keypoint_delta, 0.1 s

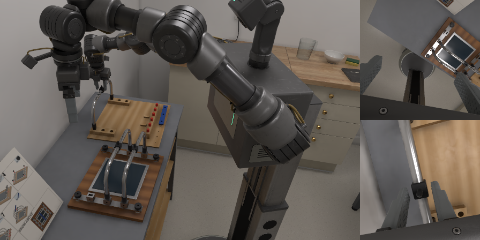R -355 859 1459, 3 98 20, 99 0 -13, 34. L -240 461 689, 0 100 0, -21 0 98, 110. Base. Camera 1054, 4 58 81, 100 -7 0

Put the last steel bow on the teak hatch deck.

R500513500500501500500501500 L500500500 B500500500
